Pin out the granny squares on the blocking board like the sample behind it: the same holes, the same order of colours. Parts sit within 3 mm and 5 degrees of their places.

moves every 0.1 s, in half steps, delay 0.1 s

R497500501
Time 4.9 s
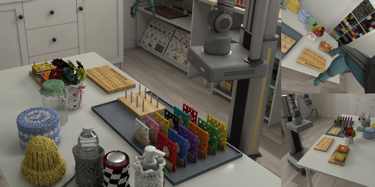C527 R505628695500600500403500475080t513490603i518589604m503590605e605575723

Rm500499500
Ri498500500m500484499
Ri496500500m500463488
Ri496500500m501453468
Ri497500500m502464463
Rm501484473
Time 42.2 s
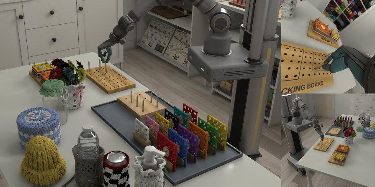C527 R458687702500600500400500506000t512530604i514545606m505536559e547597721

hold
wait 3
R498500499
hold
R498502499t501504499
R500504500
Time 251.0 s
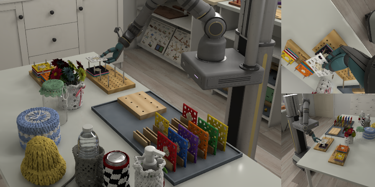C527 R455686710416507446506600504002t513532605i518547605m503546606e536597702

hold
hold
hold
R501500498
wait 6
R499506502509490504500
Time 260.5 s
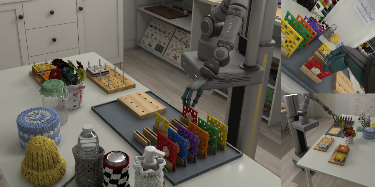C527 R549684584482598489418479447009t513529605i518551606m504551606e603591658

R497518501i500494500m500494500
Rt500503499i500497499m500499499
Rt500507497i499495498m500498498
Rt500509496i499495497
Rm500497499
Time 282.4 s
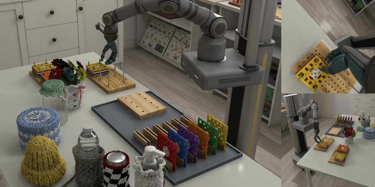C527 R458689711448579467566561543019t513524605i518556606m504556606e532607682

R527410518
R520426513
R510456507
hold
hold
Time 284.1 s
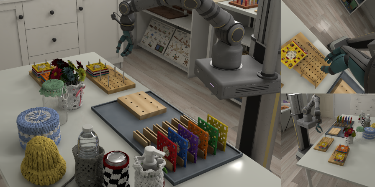C527 R481672688448579467566562543019t513524605i518556606m504556606e556597656

B492525499
hold
hold
R498502499 B500500500
R508498477502498501500
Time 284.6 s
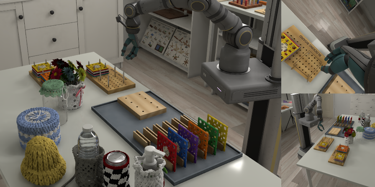C527 R484672683448579467567561542019t513524605i518556606m504556606e559597651

R520496448504492502500
R531496413507480503500
R541496385513462506500
R546496365522442510500
R546494363528426512500
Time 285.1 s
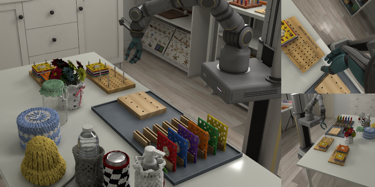C527 R490672667451579464558560555019t513524605i518556606m504556606e567592645

R542494368534416513500
R541494372534412513500
R537494374536412513500
R536494376534414513500
R536494376536416513500
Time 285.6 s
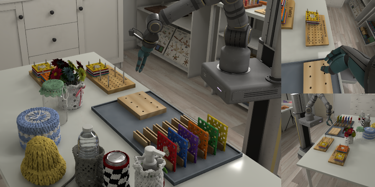C527 R500671636469586459500543590019t513524605i518556606m504556606e587585636

R535496374535416511500
R536496372535416511500
R536496372535416511500
R537496374535416511500
R539496375534416513500
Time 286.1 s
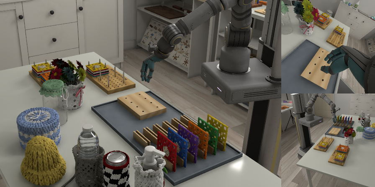C527 R508670612484593468447519583019t513524605i518556606m504556606e596586631

R543496377532416512500
R544496378529414513500
R546496380528412512500
R547498381527408514500
R550498384524406515500
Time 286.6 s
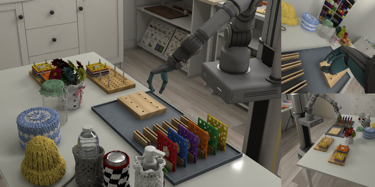C527 R517670586491598483407498536019t513524605i518556606m504556606e603588627

R555498382523402517500
R561498376520404520500
R566498367515408520500
R570500360510424517500
R569504362504442515500
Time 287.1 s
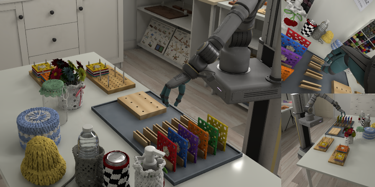C527 R530669559486599491407484466019t513524605i518556606m504556606e606589626

R559516375500466509500
R545526397
R527534433497496501500
R513536466
R505526489
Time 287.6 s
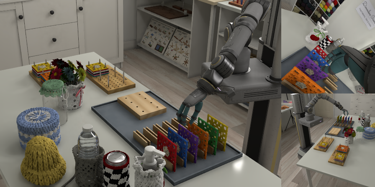C527 R541674536483598490417480448019t513524605i518556606m504556606e607597617

hold
hold
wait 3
R497498503
hold
hold
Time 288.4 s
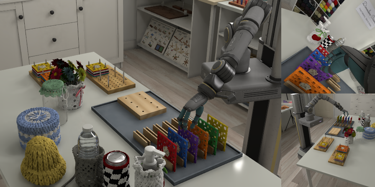C527 R541676535482598489417479448019t513524605i518556606m504556606e608600615

R498500504
hold
hold
R499498502
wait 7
R502522501500498500500t500506500i500493500m500494500
R503542499
R503546499t500506500i500493500m500494500
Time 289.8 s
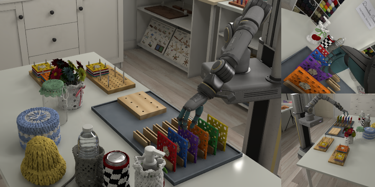C527 R541677535482598489417479448017t513525605i518555606m504554606e608600615

R501530498t500506499i500493499m500494499
Rt500505500i500493500m500494500
R499504502i500494500m500494500
Rt500502499i500497498m500499499
Rt501507497i499495497m500499498
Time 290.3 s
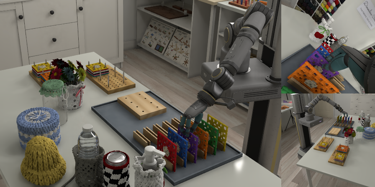C527 R541683535482598489418479447003t513530605i518546606m503546606e609604612

Rt501508497
R499496502
R499474502
R498446504
R490408518501500498500
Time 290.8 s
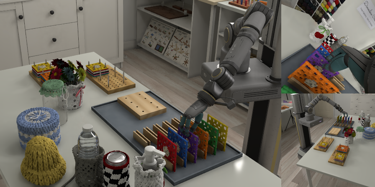C527 R541682535483598489418479447002t513532604i517546605m503547605e609603612

R476386540504500495500
R453400578506504485500
R431432614507512475500
R416470638498528460500
R413494645489546450500
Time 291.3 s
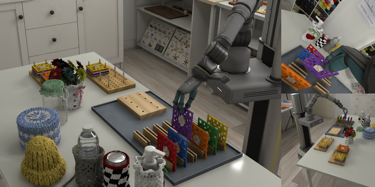C527 R533663549492599492414489450002t513531604i517546605m503547605e598587629

R419508641480560446500
R426514636475570443500
R432514632469574445500
R436516632468578449500
R443516632467578451500
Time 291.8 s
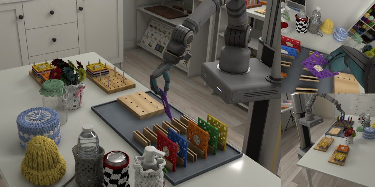C527 R519665575521595475402518488002t513531604i517546605m503547605e588583640

R446516634466580453500
R450516635463580455500
R454518637462582457500
R457518638460584461500
R460518637461584464500
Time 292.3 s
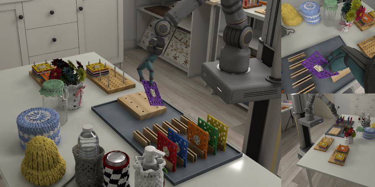C527 R508668602525574437422554532002t513531604i517546605m503547605e582581650

R461520636460586467500
R463520635458588471500
R463520635455590472500
R462518632454592476500
R462518627453592477500
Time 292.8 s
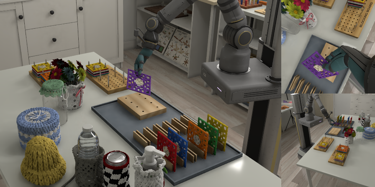C527 R499671630489547412467581548002t513531604i517546605m503547605e578581659

R460520627452594481500e474512526
R456520631450594485500
R452522636450590489500
R444524644455578498500
R442530643465562505500
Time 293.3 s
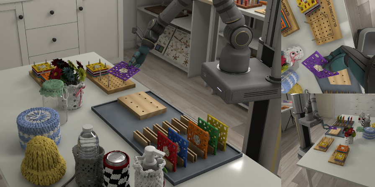C527 R487675662432519429507598519002t513531604i517546605m503547605e569586667

R446540629477540507500
R456548605489522506500
R471550566
R486544533
R496530509
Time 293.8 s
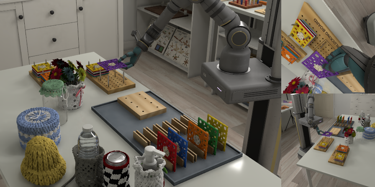C527 R477684685416507446507600504002t513531604i517546605m503547605e558597675

hold
hold
hold
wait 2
Rt500506498
R499500497
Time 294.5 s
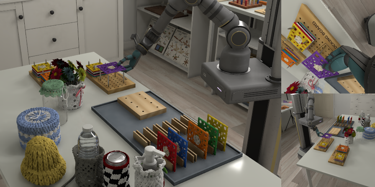C527 R477686686416508446506600504002t513531604i517546605m503547605e557598676

hold
hold
hold
R500498500
hold
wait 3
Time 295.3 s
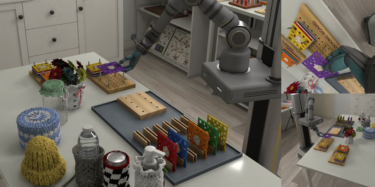C527 R477686685416508446506600504002t512531604i517546605m503547605e557598676

R500500500
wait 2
R500506500497498501500
R499512502495498502500
R499518502495498502500
R499522502
R500522500
R500524500501500498500
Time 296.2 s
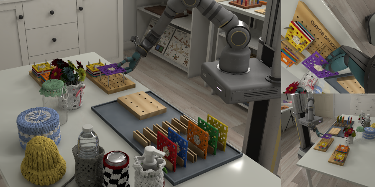C527 R476689686417505445505600501002t512531604i517546605m503547605e555600677

R500522500507500490500
R498520499513500480500
R499518497517498470500
R496514498521500466500
R496510500521500468500
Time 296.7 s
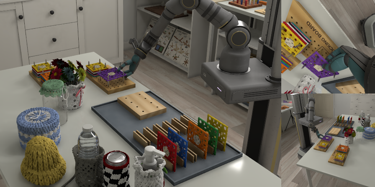C527 R477694685418516445515599507002t512531604i517546605m503547605e554602675

R494506498519502471500
R496504498512500481500
hold
hold
hold
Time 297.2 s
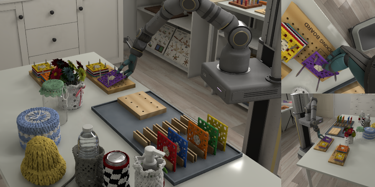C527 R476696685423537448532593518002t512531604i517546605m503547605e553602669

hold
R501500498
R502500496
hold
hold
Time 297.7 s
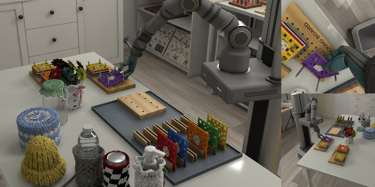C527 R476696685423537448532593519002t512531604i517546605m503547605e553602669

R499500497
hold
hold
hold
R500498500t501505498i500497499m500499500
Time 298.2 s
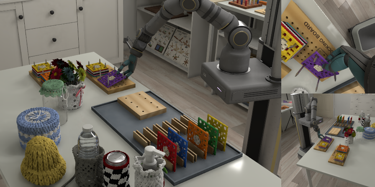C527 R476697685423537448532593518002t512531604i517546605m503547605e553602669

R500498500501500498500t500502500i500499500
R498496499505500493500t500499500i500501500m500501500
R496494498507500488500t500499500i500501500m500501500
R494492498512500481500t500498500i500502500m500502500
R494494498516500474500t500497500i500502500m500503500
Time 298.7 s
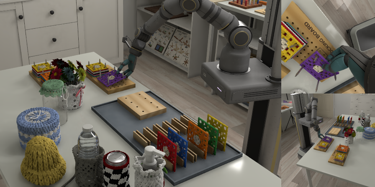C527 R476696684425542449536591521005t512530604i517548606m503548605e553602667

R496496498521500468500t500494500i500507500m500506500
R500500500524500465500t500494500i500507500m500506500
R505504504524500465500
R510506507524500465500
R514506508532500457500
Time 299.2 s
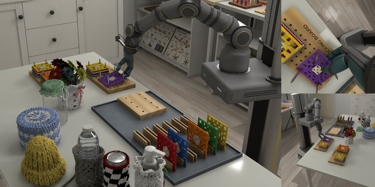C527 R476697685438566457556575534019t512524604i517555606m503555605e551606659

R514504508539500451500
R509504504533500460500
R502506501
R493506495
R490504493
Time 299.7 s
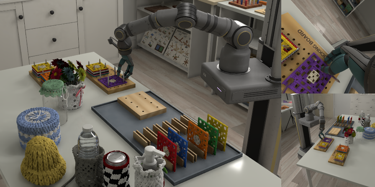C527 R479699686458587473573550547020t512523604i517555606m503555605e547616653

hold
R498498499
R511478509
R523454512e518466488
R537414496498496499500e535440476
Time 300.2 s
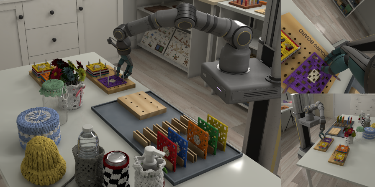C527 R479697686458587473573550547020t512523604i517555606m503555605e547617653

R547388468499488497500
R566392428498468490500
R585418395496444485500
R592448379496420485500
R591468376497404488500
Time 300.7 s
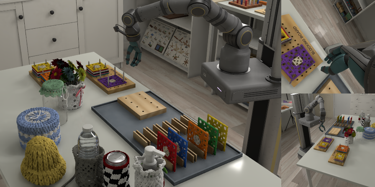C527 R494677671472588462560547564020t512523604i517555606m503555605e562597644

R586480378498398495500
R579484377499398502500
R576486376502402510500
R573486372506404516500
R571486372513406521500
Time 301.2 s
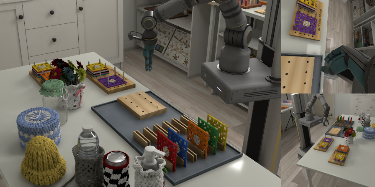C527 R510673647500588453507546588020t512523604i517555606m503555605e579586641

R570484369517408525500
R566484367522410529500
R567486366525410533500
R566486363529408534500
R568488364529406534500
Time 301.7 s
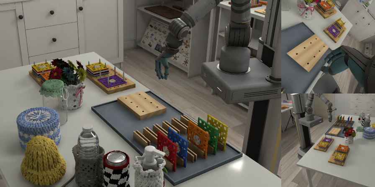C527 R526671619508596472440527575020t512523604i517555606m503555605e597578646

R572488365529404534500
R574488371526400531500
R577488372523396527500
R581488374521392527500
R591490372515392526500e531502498
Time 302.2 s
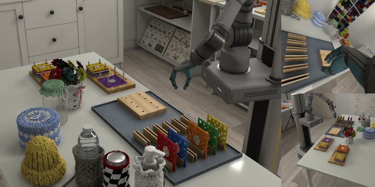C527 R541668592496600494401497516020t512523604i517555606m503555605e606578646

R599490367509394524500e532504492
R605494363502412520500
R603500364495432517500
R590520378491460511500
R572538400493480506500
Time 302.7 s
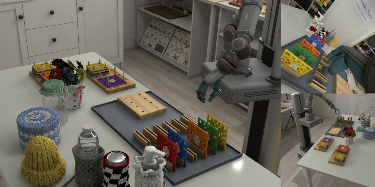C527 R562667562483598492414482452020t512523604i517555606m503555605e613579642

R542550438
R520548469
R503532493
R498516499
hold
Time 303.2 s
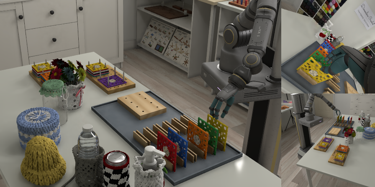C527 R570676552482598489417479448020t512523604i517555606m503555605e620587631

hold
hold
hold
hold
hold
R498498504
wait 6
R497522501t500506500i500494500m500495500
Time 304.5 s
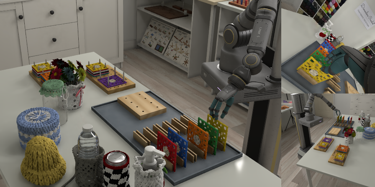C527 R570676552482598489417479448020t512523604i517555606m503555605e621587630

R497542501498498499500
R497546501i500493500m500495500
R497530503t500505500i500493500m500494500
Rt500504500i500493500m500494500
R499504502t500505500i500493499m500494500
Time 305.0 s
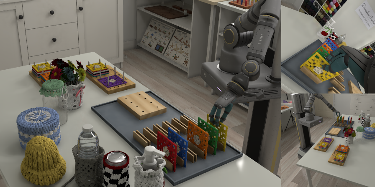C527 R569683552482598488418479447005t512530605i518547606m503548606e624591627

Rt500501500i500496499m500498500
Rt501506498i500495498m500499499
Rt501509497i500494498
R497496501
R497474501t501507498m500498499
R497444503501500498500
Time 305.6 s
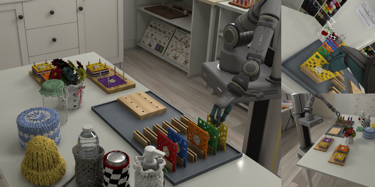C527 R570683552482598488418479447002t512531605i519545606m503546606e624591626

R491398507505500498500
R479366517511500494500
R451360546519502486500
R425376577525508478500
R399418607522524464500
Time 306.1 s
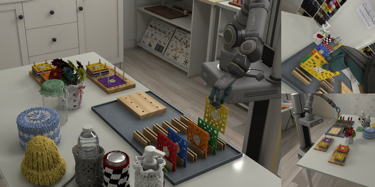C527 R567663555486599494417484447002t512531605i519545606m503546606e613581639

R386458623514540454500
R382490630502562446500
R390504629489578445500
R397510626479592447500
R405512624474600449500
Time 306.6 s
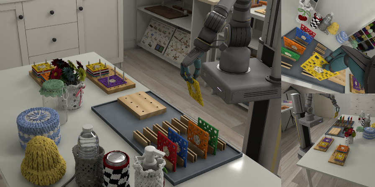C527 R543653582522597496404521482002t512531605i519545606m503546606e601576651

R410514627469604452500
R416516627466606453500
R422518630465608456500
R425518629464610458500e474504500
R428520630462612462500e471506496
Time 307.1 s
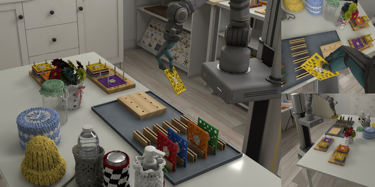C527 R525656607534580450429557542002t512531605i519545606m503546606e595577654

R431522629461612465500
R434524631461610470500
R435526629460606476500
R437526625461604483500
R438528623462600488500
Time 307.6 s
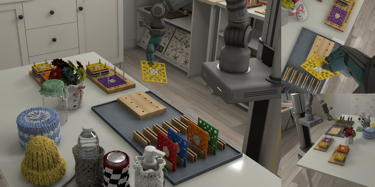C527 R511660631499557418484581556002t512531605i519545606m503546606e589578653

R437528621461598494500
R434530622461594500500
R429532624459588508500e436530507
R423536628460580517500
R417548632465564524500
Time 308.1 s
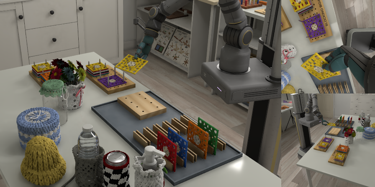C527 R495665657442533426519594527002t512531605i519545606m503546606e578582654

R415560631474548530500
R429576609484528528500
R449586576493514521500e412584536
R472580540497506512500
R487562514
